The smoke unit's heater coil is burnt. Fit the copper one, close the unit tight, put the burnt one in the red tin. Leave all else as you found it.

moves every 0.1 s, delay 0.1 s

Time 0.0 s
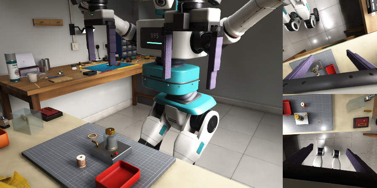C518 R462530438500600500433500574128e438476509 L528534380500600500567500426128e599470404

hold
B503500494
B510500480
B519499463
R497501500 L497501500 B526499449
B529499441
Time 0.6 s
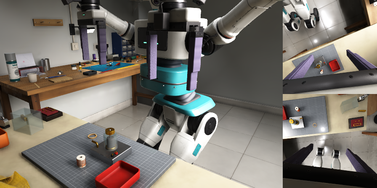C518 R451530441500600500439500579128e434475512 L513534378500600500561500421128e589470398

L499500500 B530498440
B527498446
B521499458
B512500475
L502499500
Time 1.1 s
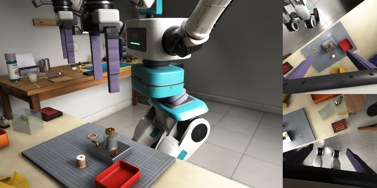C518 R426530452500600500456500590128e423476525 L474534377501600500544500410128e551470381

R502499499 L503499499
hold
hold
hold
hold
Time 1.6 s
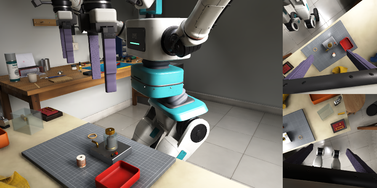C518 R426530452500600500456500590128e423476526 L474534377500600500544500410128e549470381

hold
L500502500500524500460
L501505500500549500460
L502509500500557500460
L502511501500557500460
L503514501500557500460
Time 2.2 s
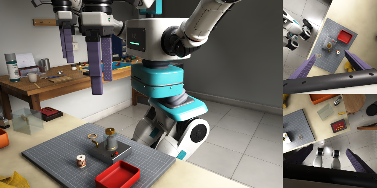C518 R426530452500600500456500590128e423476526 L474536377500600500486500401103e549475378

L503517501500557500460
L502519501500557500460
L502519501500557500475
L502520501500557500500
L501520500500557501500
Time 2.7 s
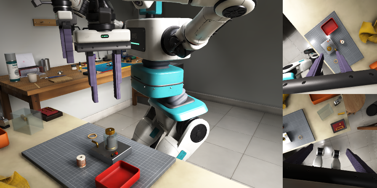C518 R426530452500600500456500590128e423476526 L476546378500600500405500468048e550483374

L501519500500557501500
L501518500500557500500e501514495
L501515501500557500500
L501512500500557500500
L500509500500557500500
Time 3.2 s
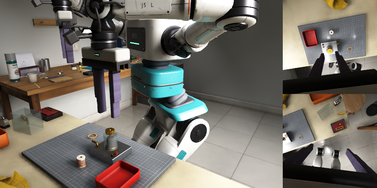C518 R426530452500600500456500590128e423475526 L476556378500600500428500570042e551490372

L500506500500553500500
L500503500500532500500
L500501500500511500500
hold
hold
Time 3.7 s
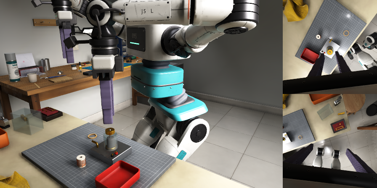C518 R426530452500600500456500590128e423475526 L476559378500600500494500600042e551491371

L500508500
L500516500
L500521500
L500521500
L500515500
